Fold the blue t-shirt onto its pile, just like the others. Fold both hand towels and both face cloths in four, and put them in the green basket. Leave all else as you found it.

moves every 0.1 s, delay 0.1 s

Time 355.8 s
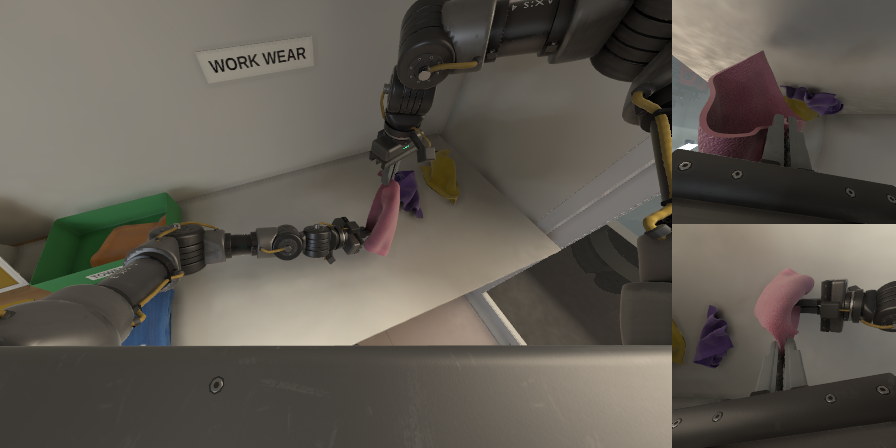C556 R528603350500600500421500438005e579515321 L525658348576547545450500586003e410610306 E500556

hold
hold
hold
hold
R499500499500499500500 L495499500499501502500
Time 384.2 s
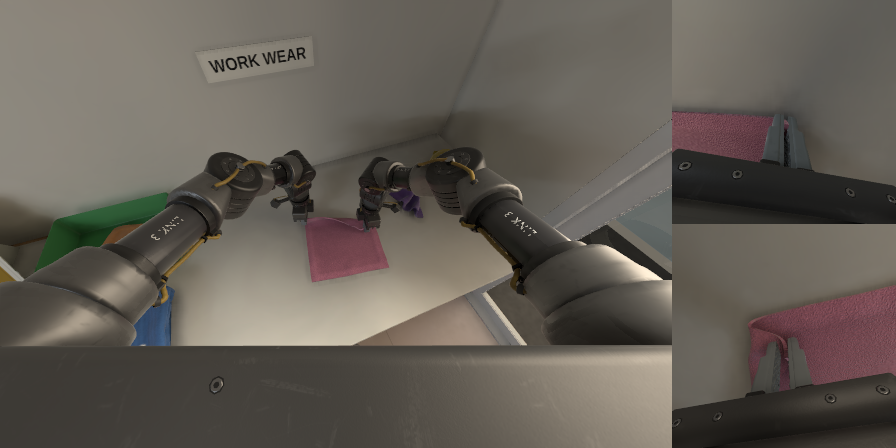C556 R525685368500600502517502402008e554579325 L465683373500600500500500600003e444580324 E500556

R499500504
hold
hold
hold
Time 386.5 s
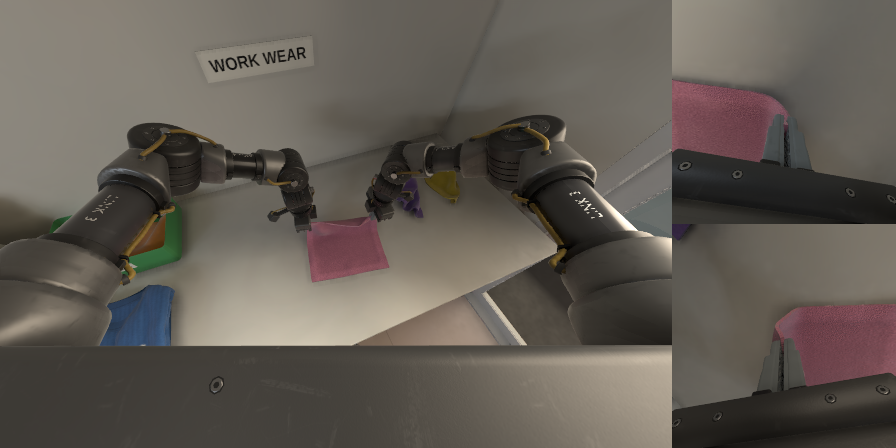C556 R530665366491598520533522408003e583562327 L470665355499598519486481597003e419566328 E500556

R507490480507494503500 L506491477508502500500
R507497479507493504500e529498491 L505497477508502500500
R507502478508492504500e529502489 L504502476508502500500e505504500
R506505476508492505500e530508487 L505505475509502499500e507506500
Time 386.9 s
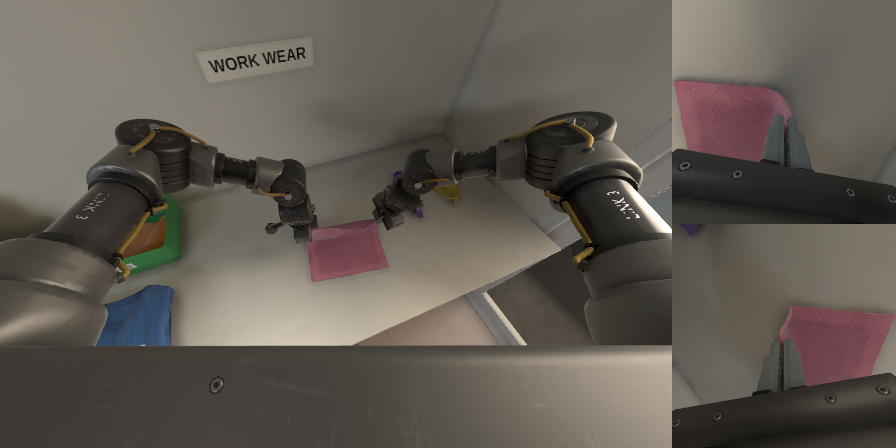C556 R533662358484594530540533415003e595561323 L472662346500595531489470595003e418566328 E500556

R506507474508492505500 L505507474509502499500
R506510474508492505500 L505510474509502499500
R505510477508493505500 L504510477509503499500
R504512478507493505500 L504512479509503499500
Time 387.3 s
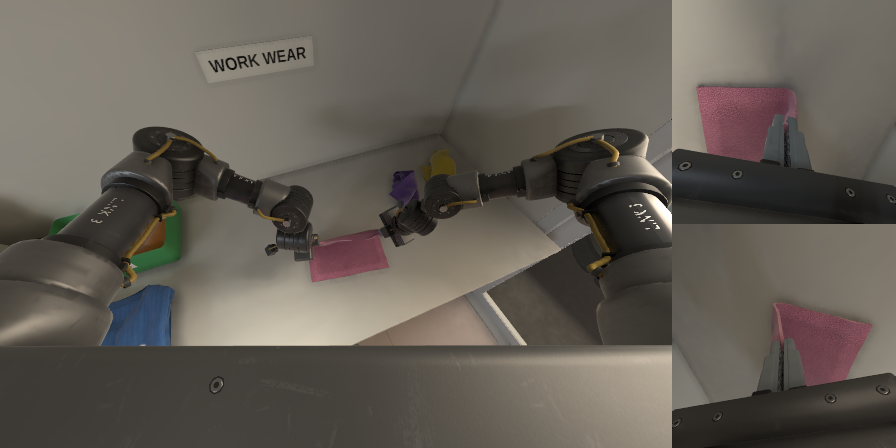C556 R535665347474589538547546424003e607568316 L474665335503591542491458590003e423572327 E500556

R504513480506493504500 L504513480508502499500
R504515481505493503500e522526477 L504516481507502499500
R504517483505494503500e521528475 L503517482507502499500
R503518484506494504500e518526476 L503518484507502499500
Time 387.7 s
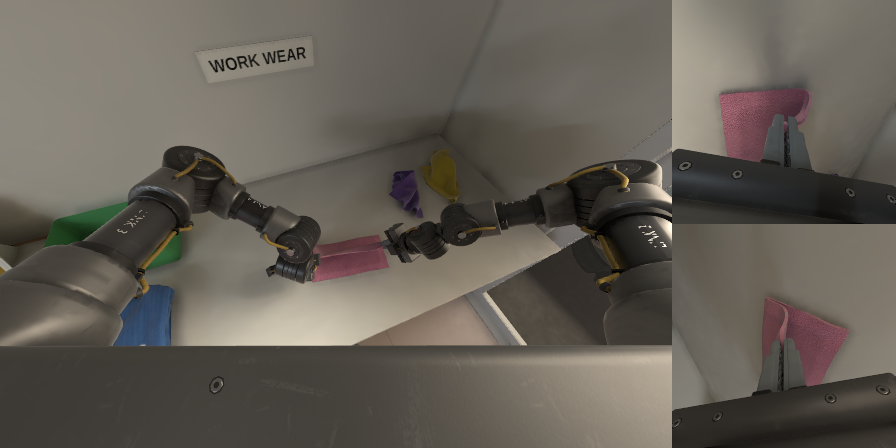C556 R537671339466584542551554433003e616578307 L475671327506585552493448585003e429582324 E500556

R503517486506494504500 L503517486507503499500
R503517487505494503500 L502517488506502499500
R502513490504495502500 L501514491505501499500
R501511492503495502500 L501512492504501499500
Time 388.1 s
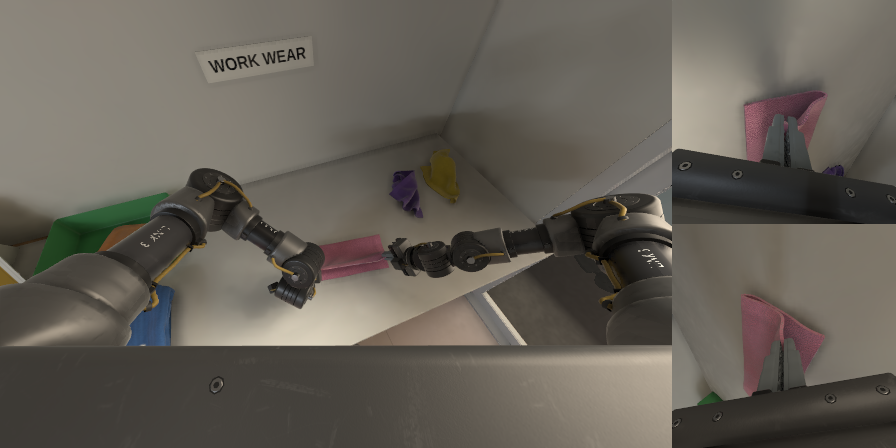C556 R538678333459579544553561441003e620585300 L476678321509580559495441581003e433591321 E500556

R501509494502496502500 L501510493504501500500
R501507496502497502500e505511489 L501507495503500500500e498517491
R501505497501498501500e505510489 L500505497502500500500e494514493
R500503498e504507492 L499503499502500500500
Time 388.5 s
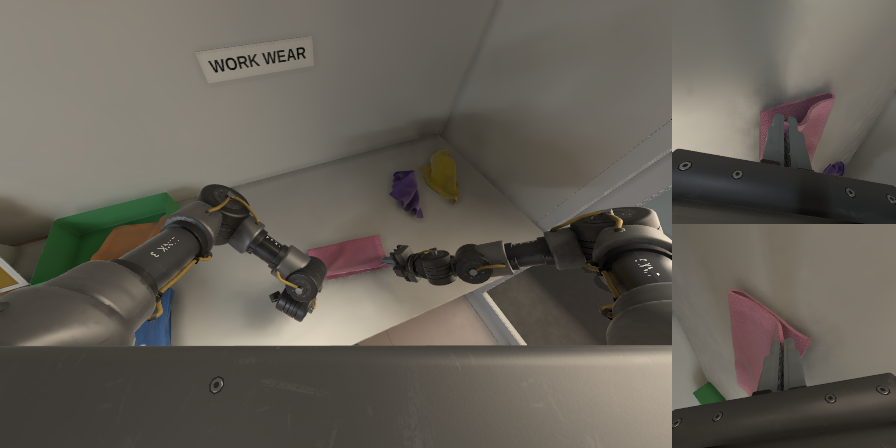C556 R539682331454577545555564446003e622589296 L477682319510577562495438578003e433598317 E500556

R499501500501499500500e501503497
hold
R500500500
hold
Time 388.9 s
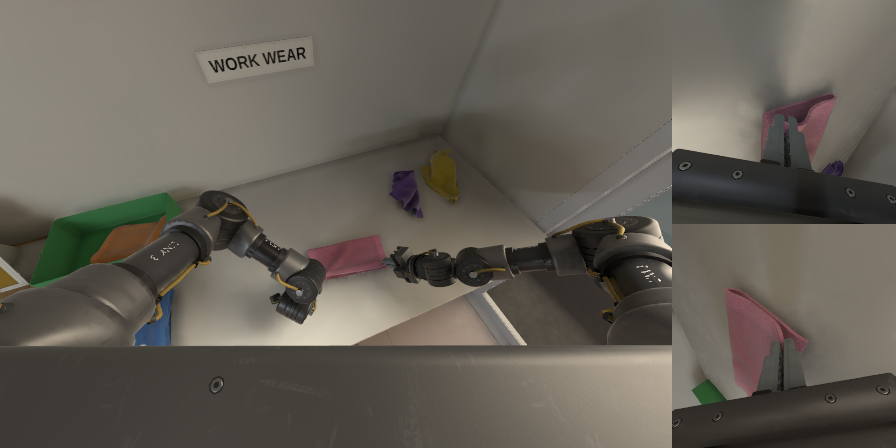C556 R539682331454577545555564447003e623590295 L477683319510577563495437577003e433599317 E500556

R500500499500500500510 L500500500500500500510
R500499499500500500509 L500499500500500500509e496502499
R500499500500500500520 L500498500500500500517e491506497
R501498500 L499498499e489509495
R501498499500500500513 L499498498500500500509e489510494
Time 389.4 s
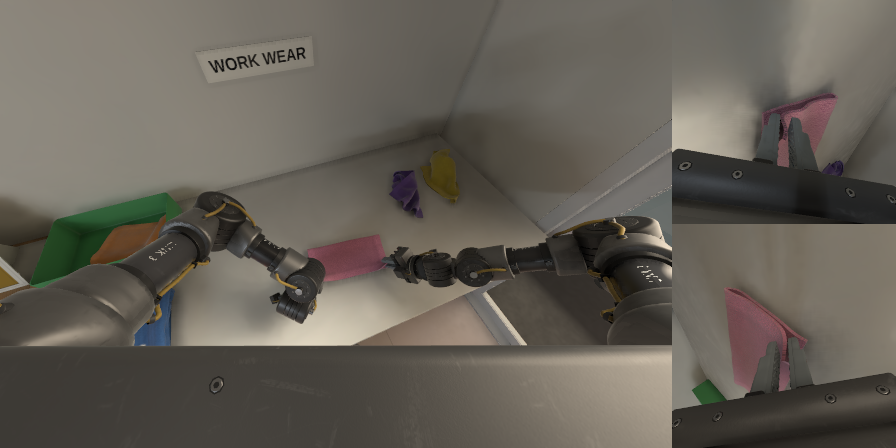C556 R539682331454577545555564447012e623590295 L477682319510577563495437578022e430600316 E500556

R503497497 L500498496e484517488
R505497494 L499498493e476527481
R506497492 L497497491499500499500e471527477
R507496492499500499505 L496496491497500499505e470523478
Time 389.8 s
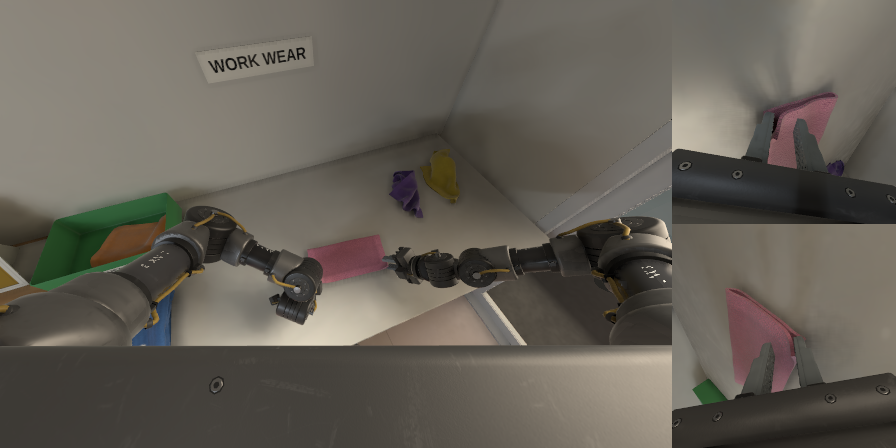C556 R540681329454577544555564447025e625589293 L476681317510577563495438578025e420610308 E500556

R507495493498500498500 L497494492495501499500e471519477
R507494494498500497500 L499492492494501499500e471522472
R506494494498500497500 L501490492493501498500e469533454
R505493496497500498504 L506489495494501497503e478544437
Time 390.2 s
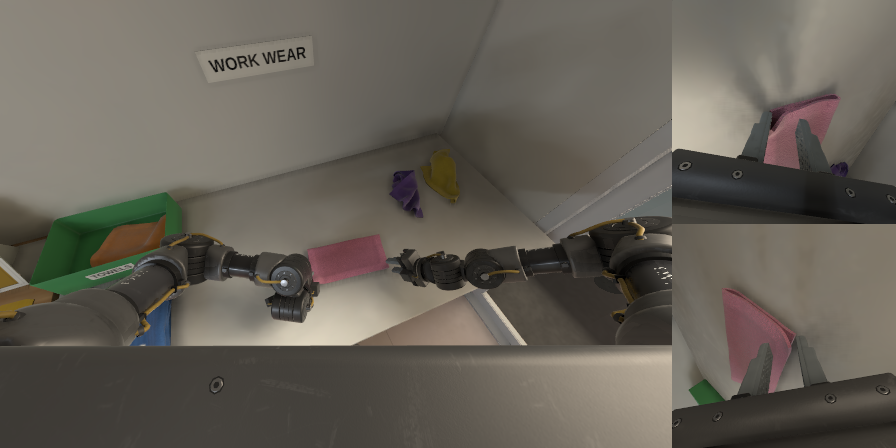C556 R543679326456579543557561445030e627586293 L476679313511582556495444583030e408620295 E500556

R504494498497501499500 L509488499496500497500e496549426
R503494500497502499500 L499492501496497499500e511545419
R503496500497503499500 L496493502496496499500e524536423
R503496501497502499500 L498492502497497499500
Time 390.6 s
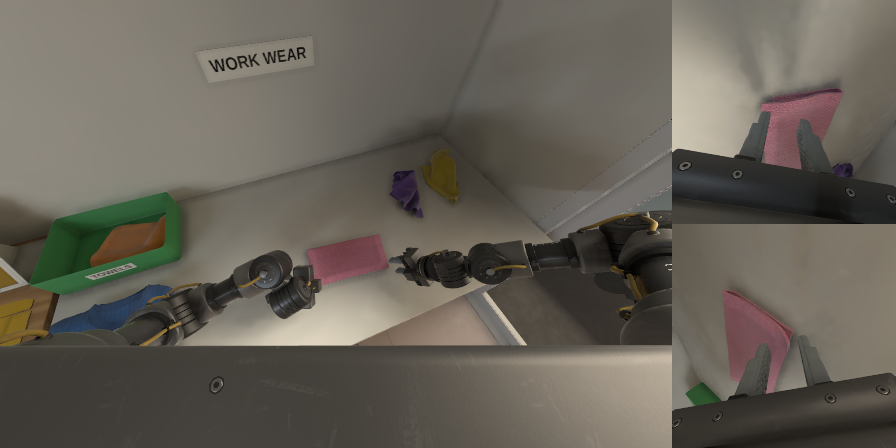C556 R545677325459582540557558441034e628583294 L476676313512586549492451587033e411639262 E500556

R504495501497502499503 L499492502497496499504
R507491503495504499500 L498491503494493499500
R510488503494506499500 L499489504491490499500e585505446
R508490503495505499500 L500491501492492499500e554499468
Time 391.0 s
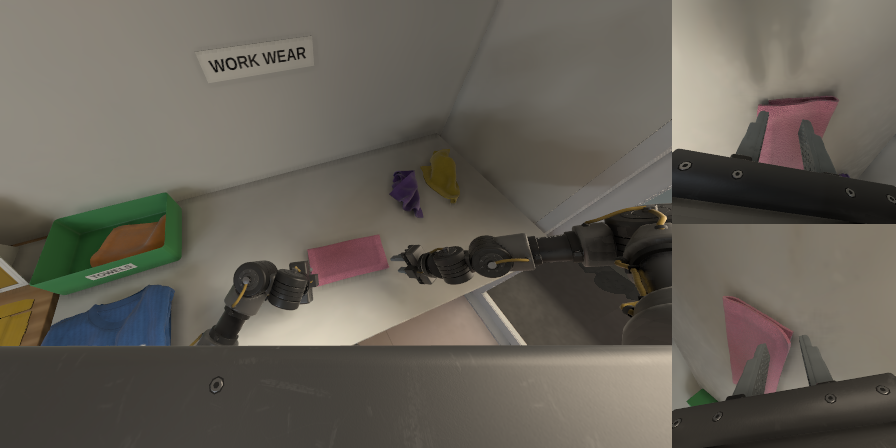C556 R547673326462585537555553435037e629578295 L475673314510590543485459590037e439645237 E500556

Le503500492
Le475502502
R498500500 Le471502505
Le472500505
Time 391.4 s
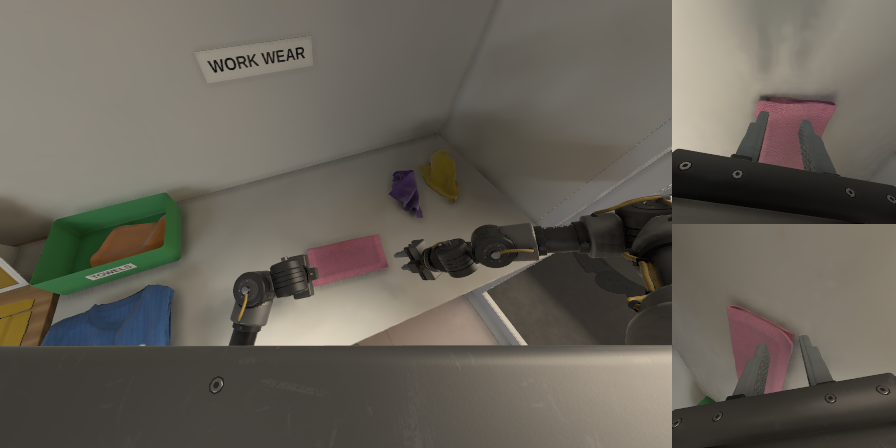C556 R549672326463586536553551432037e629576296 L475671314509592538480464591037e435645236 E500556

Le473500506
R502500500500501500504 L502499501500499500504e479499505
R506494502497503499500 L501494506496496499500e512500500
R511486505494506499500 L501489510491492498500e541499499
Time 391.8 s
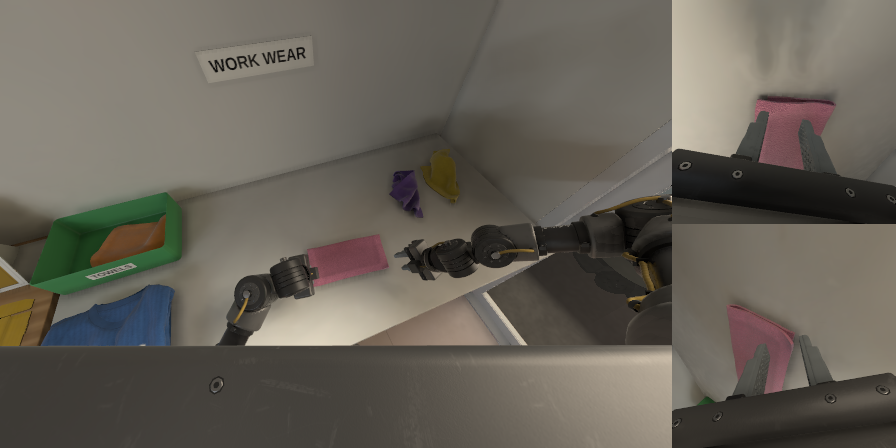C556 R549671326464586536552550431038e628575297 L475671315508592538479464591041e430645238 E500556

R510488504495505499500 L502491507492493498500e528499502
L502496502e496500507
Le476501509
Le473500511
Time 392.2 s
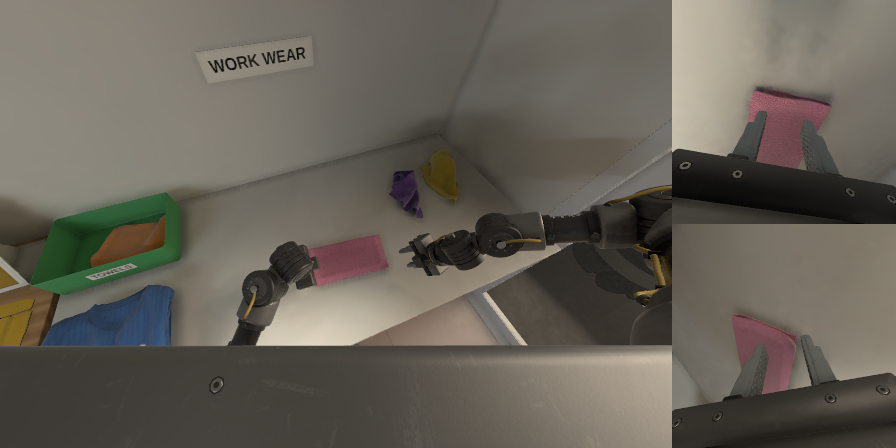C556 R552668328467588533549546426041e629571297 L475668317508595531472472592041e432645240 E500556

R499499501 Le475499512
Le476498513
Le478497515
R501499500500501500504 L501499501499500499504e482497516
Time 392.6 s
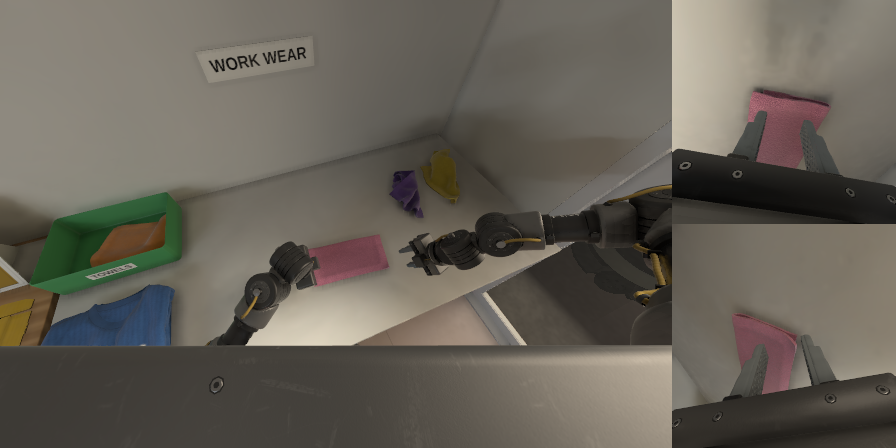C556 R552668328467588533549546426041e629571297 L475668317508595531472472592041e423644246 E500556

R507492502497503499500 L501495508495496499500e503498518
R514484505494506499500 L501489514491492498500e522498521
R512487505495505499500 L503490512493493498500
R506495502
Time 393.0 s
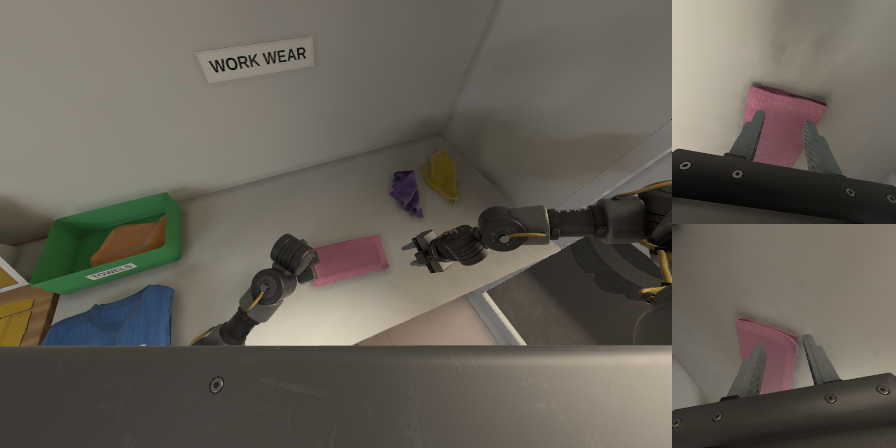C556 R556664329469590530545542421045e631566298 L476665321508597524465480592045e428643253 E500556

hold
hold
hold
hold
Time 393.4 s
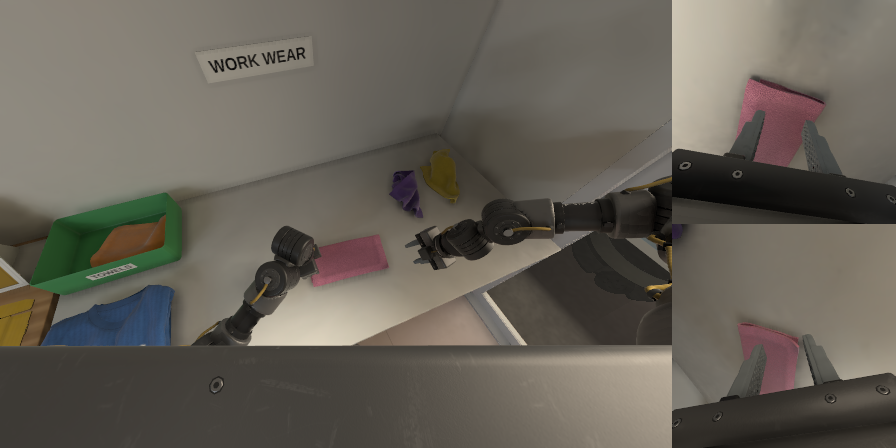C556 R557663329470591529545541420045e631566298 L476665321508597523464481591045e428643253 E500556

hold
R504499507499503500500
R508497515498507500500
R513495525498512500500
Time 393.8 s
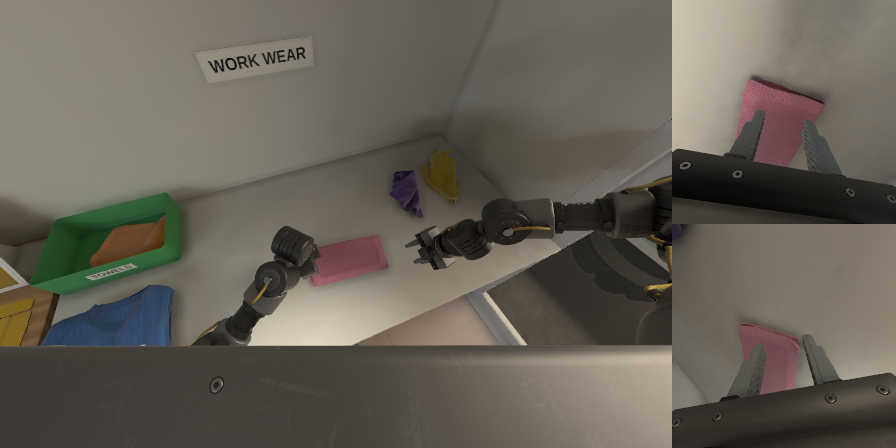C556 R557663331471591529543540419045e630565298 L476665321508597523464481591045e427643253 E500556

R517494531497516499500
R519493535497517499500
R519493535496517499500e492488511
R519493535497517499500e490488512 L500499500
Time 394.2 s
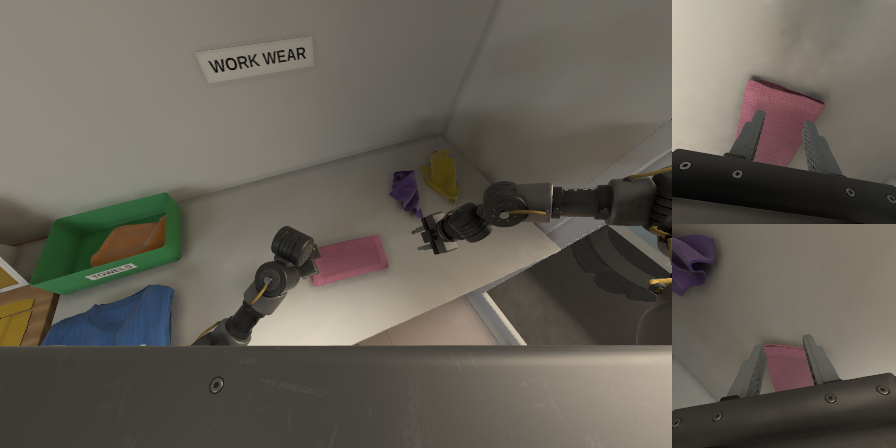C556 R565661344478592531524536410045e628561301 L476665321508597523464481591045e427643253 E500556

R519493534497517499500
R519493534496517499500
R520493535496517498500
R519493534497517498500
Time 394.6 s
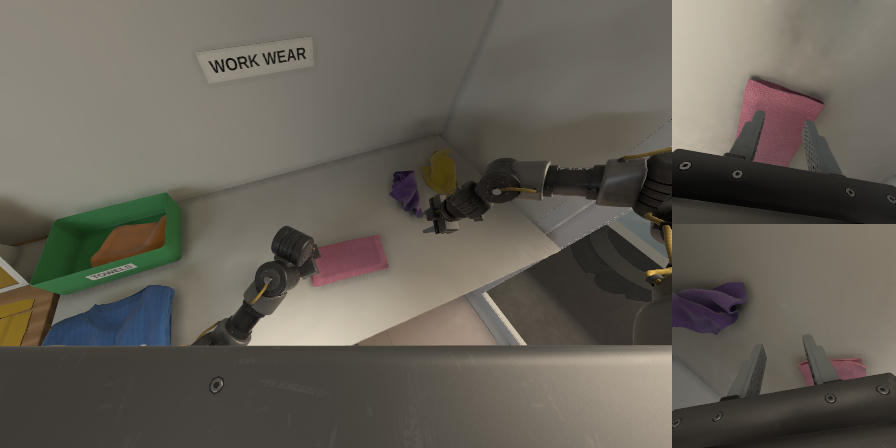C556 R573658359487594530501530405045e623558307 L476665321508597523464481591045e428643253 E500556

R519493534497518499500
R520493534497518499500
R519493533497516499500
R515494527497513499500
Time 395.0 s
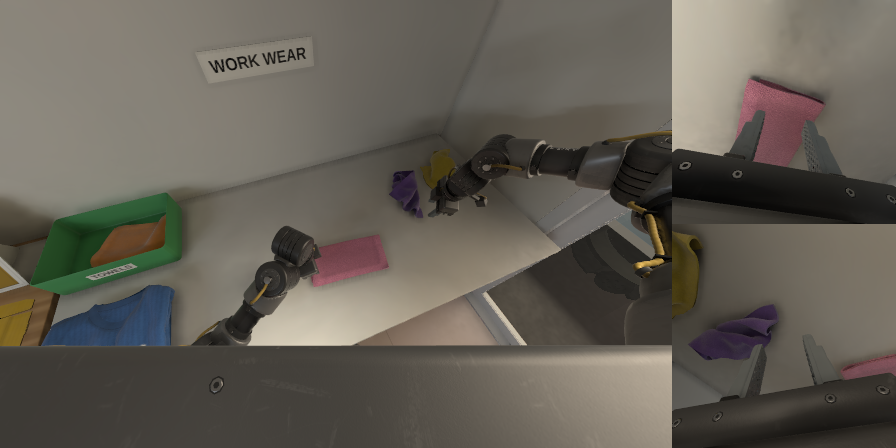C556 R581655373496596528477526406045e616558312 L476665321508597523464481591045e428643253 E500556

R511496520498510499500
R506498511
R502499503500502499500
hold
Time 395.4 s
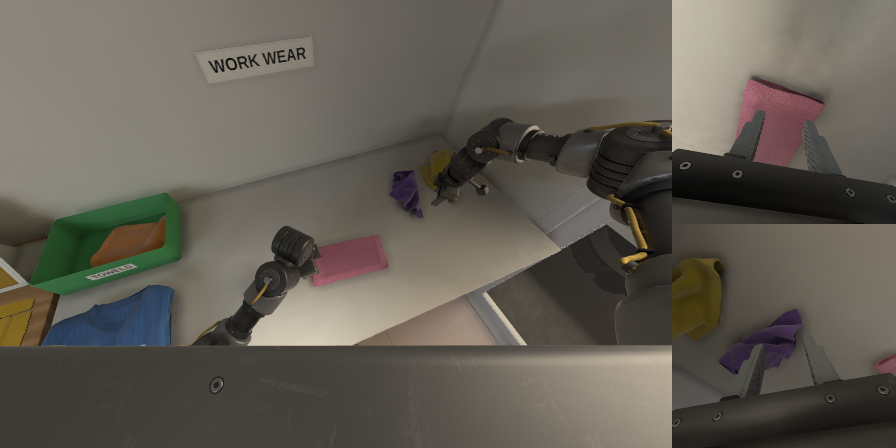C556 R585654380499597525467524409045e612558315 L476665321508597523464481591045e428643253 E500556

hold
hold
L503500502
L509497507503502500500
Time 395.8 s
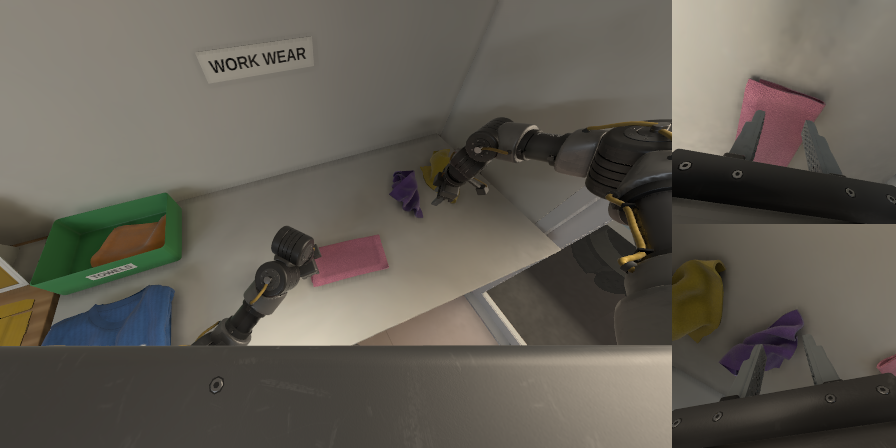C556 R585654380500597526466524409045e612558315 L477665322508597523464481591045e428643254 E500556

L520493514507506500500
L531489520511510500500
L542485525514513500500
L554482527517517500500
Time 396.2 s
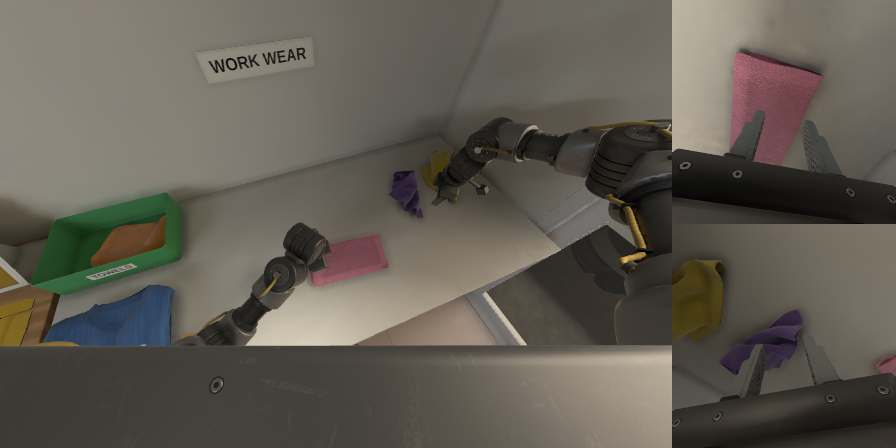C556 R585654380500597526466524409045e612558315 L488661329511593536476468592045e430641262 E500556

L566478525519521499500
L575475520520524499500
L582475513522528499500
L586479502522533499500e519476544
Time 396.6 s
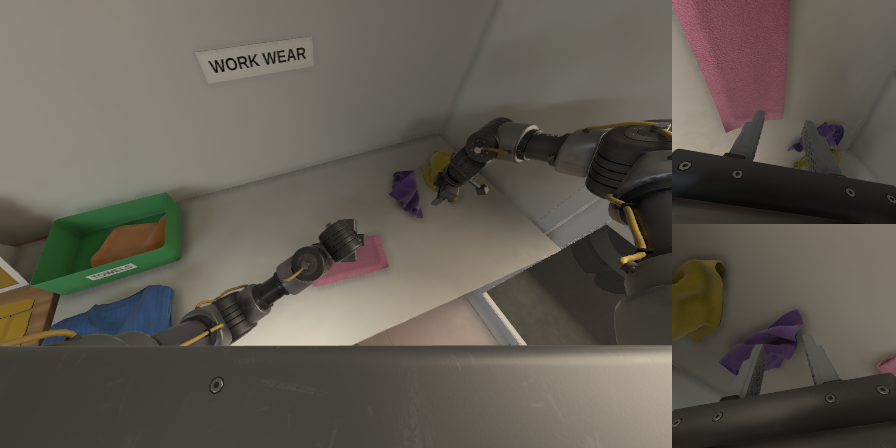C556 R585654380500597526466524409045e612558315 L519651338527579555505442581045e437634279 E500556

Re499497501 L583486490519536501500e519472545
L577495480516538503500e521465546
L564507473513539505500e519461544
L547517469509539507500e517457542
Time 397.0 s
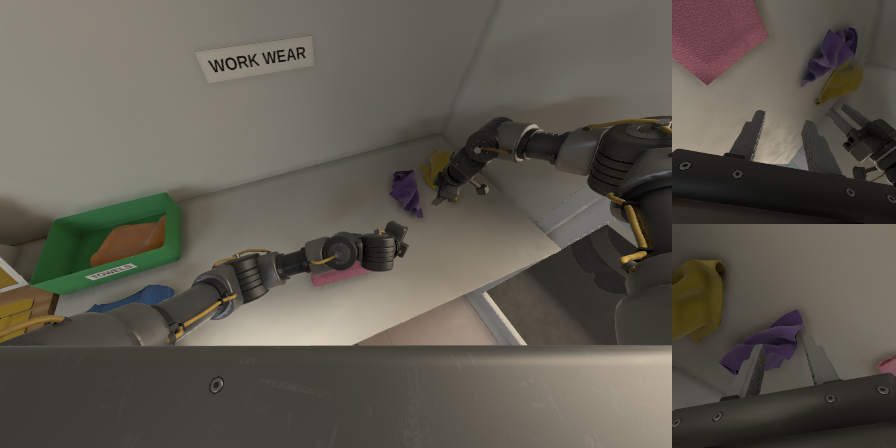C556 R585653380500597526466524409045e612557315 L550649332552568552544426552045e445619298 E500556

L528525469505537510500e516453540
L508530475500533513500e515450537
L489531482496528516500e514448533
L473529489493524519500e513445530
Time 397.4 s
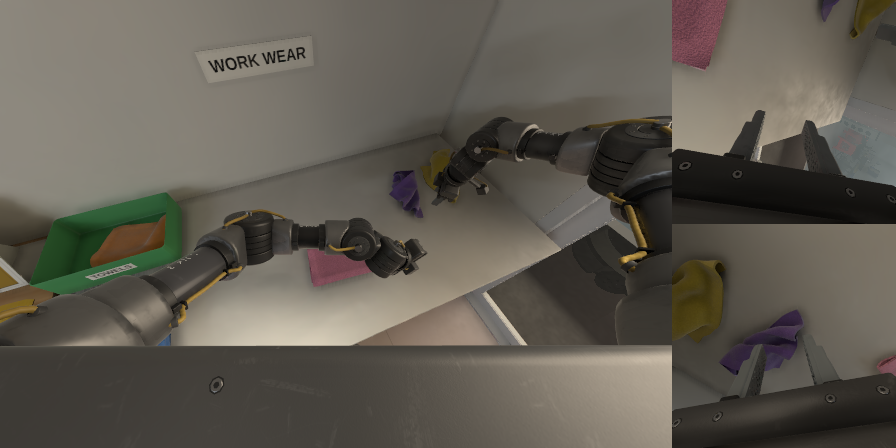C556 R585653380500597526466524409045e612557315 L556660321559576527574436521045e451600314 E500556

L459525498492519521500e511444526
L449520507491513523500e509446521
L443513513491507523500e510452515
L440505519492503523500e509454512
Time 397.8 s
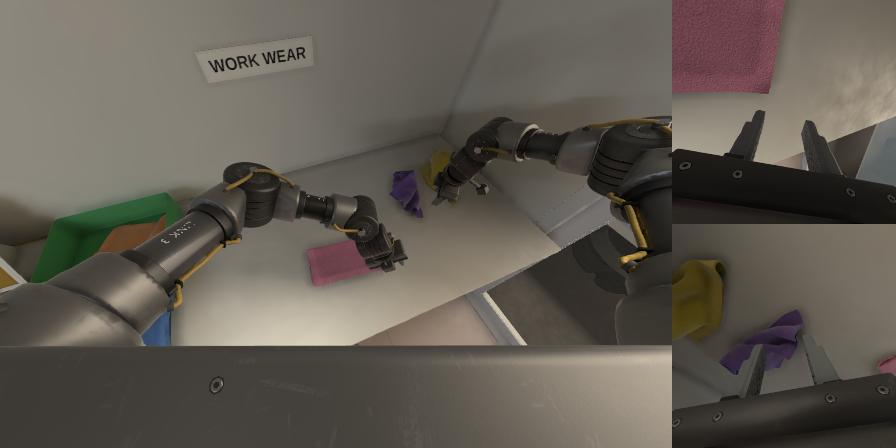C556 R585653380500597526466524409045e611557315 L536669323536593507592463511045e455578322 E500556

L441498521494499522500e508457509
L447493521495497520500e508464505
L455491519496496516500e507470503
L464490516498496513500e506477502
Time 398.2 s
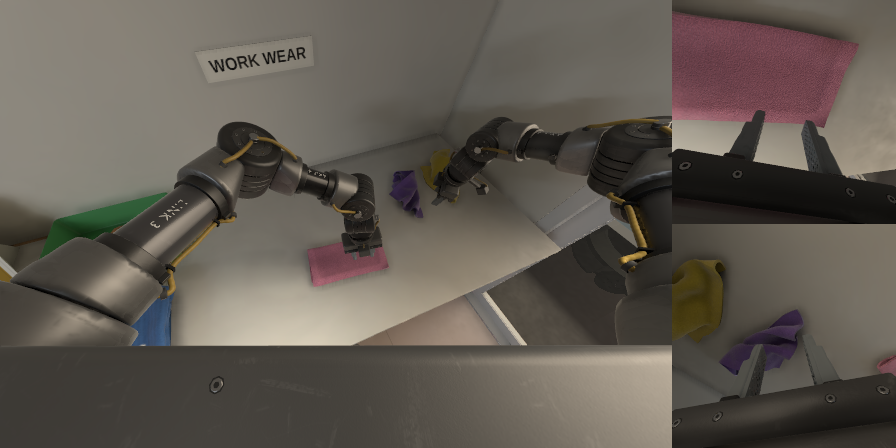C556 R585654380500597526466524409045e611557315 L514668332509600501598491515045e457564325 E500556

L474492511499496510500e505485501
L486495506e503492501
L494497503499499502500
hold
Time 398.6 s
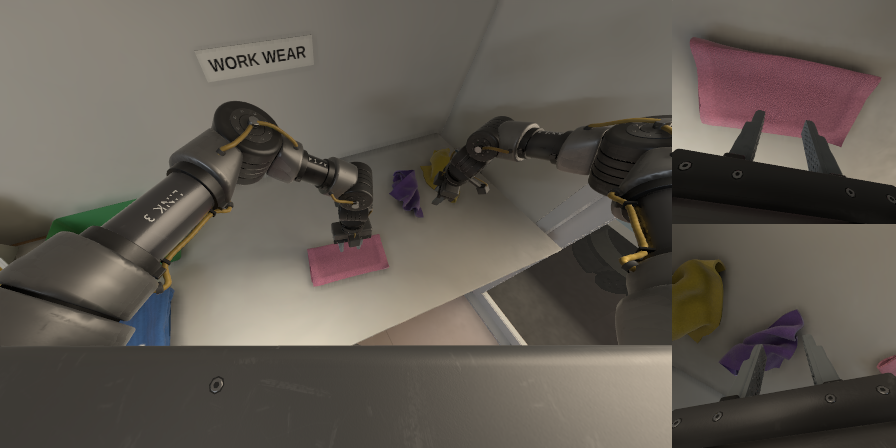C556 R585653380500597526466524409045e612556315 L507665335500600500598500519045e458558326 E500556

hold
hold
L500508499e499510499
L500517499501499500504e499523498
L500527498e499534496
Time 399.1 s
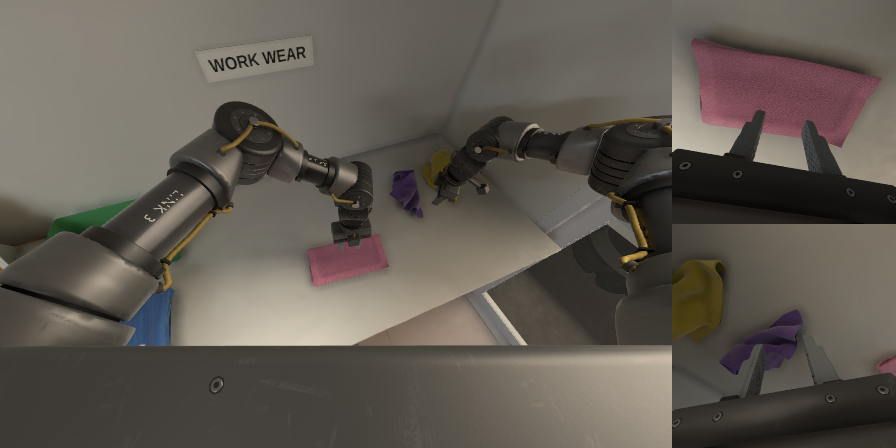C556 R585653380500597526466524409045e611557315 L507667335500600500598500519045e458563325 E500556

L500531498500499500500e499538493
L500529498500498500500e499536492
L500525498500498500503e500529492
L500520498e502521493
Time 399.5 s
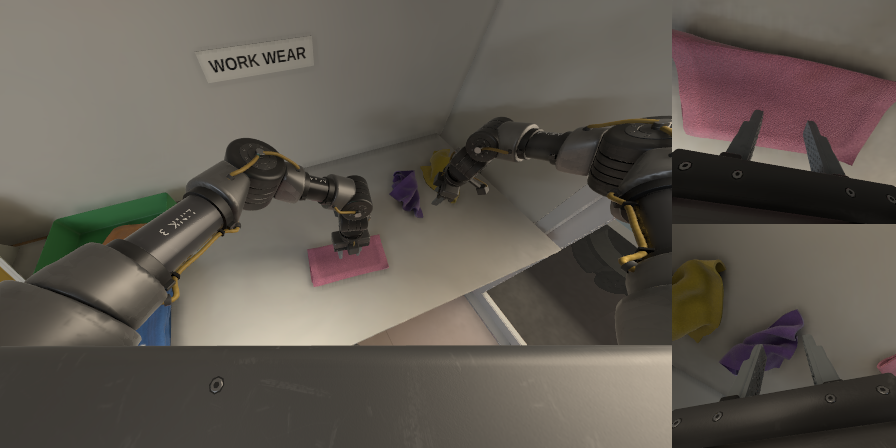C556 R585653380500597526466524409045e612557315 L507679334500600500598500522052e458577322 E500556

L500514499
L500511500
L500509500
L500506500
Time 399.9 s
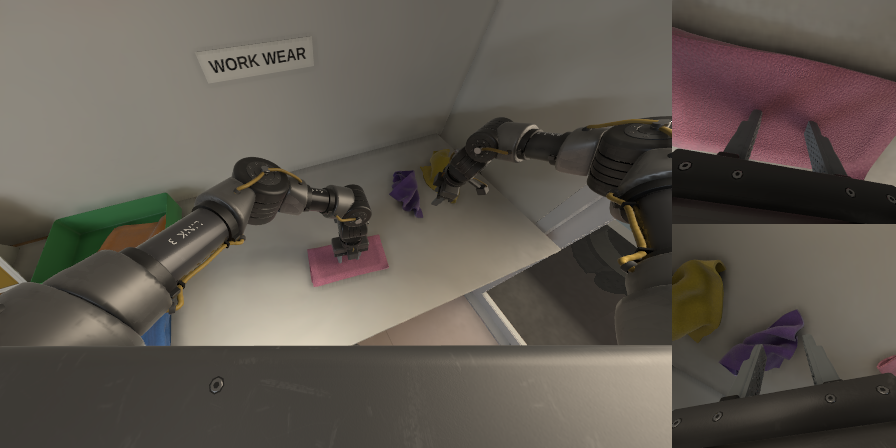C556 R585654380500597526466524409045e612557315 L507685334500600500598500522052e459581320 E500556

hold
L500503500
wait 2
L500503500500499500490
L500503500500499500490
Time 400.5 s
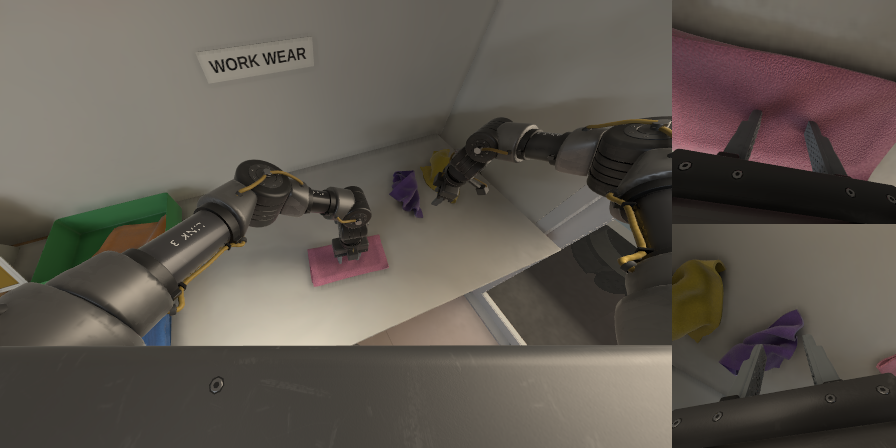C556 R585653380500597526466524409045e612557315 L507685335500600500598500522052e459582320 E500556

L500503500500500500490
hold
L499503500500500500494
hold
